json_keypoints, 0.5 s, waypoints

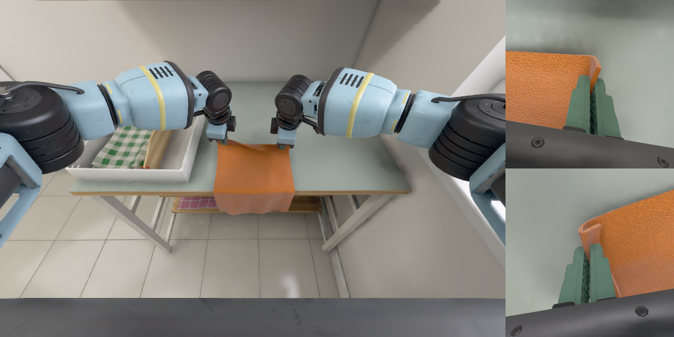R 643 -96 832, 24 -1 -97, -96 12 -24, 4. L 665 95 831, 24 0 -97, 96 -13 24, 3. Base. Head 0 52. Camera 198 0 1277, 61 0 -79, 0 -100 0
{"right": {"points": [615.1, -95.5, 948.5, 655.1, -97.6, 834.8, 631.7, -94.8, 829.1]}, "left": {"points": [636.7, 95.1, 947.6, 676.4, 93.6, 833.8, 654.2, 96.7, 828.4]}, "base": [0.0, 0.0, 0.000], "head": [0.000, 0.909]}

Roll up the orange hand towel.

{"right": {"points": [615.1, -95.6, 948.7, 653.0, -97.4, 834.4, 633.7, -95.1, 829.7]}, "left": {"points": [636.0, 95.0, 947.6, 674.8, 93.8, 833.6, 655.6, 96.5, 828.8]}, "base": [32.3, 0.0, 0.002]}
